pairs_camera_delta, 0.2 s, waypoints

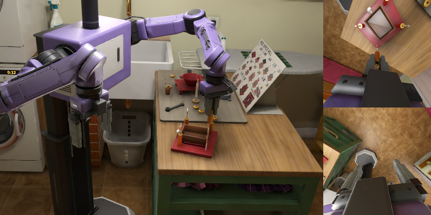R -190 73 983, -4 88 48, -62 35 -70, 94. L 185 15 1357, -4 88 48, 90 -17 39, 17. Base. Camera 851, 4 -88 -48

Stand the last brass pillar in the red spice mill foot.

R: position x=+0 y=+0 z=+0 | L: position x=+0 y=+10 z=+5 grip=-3 | base forward=+0 left=+0 turn_left=+0.0
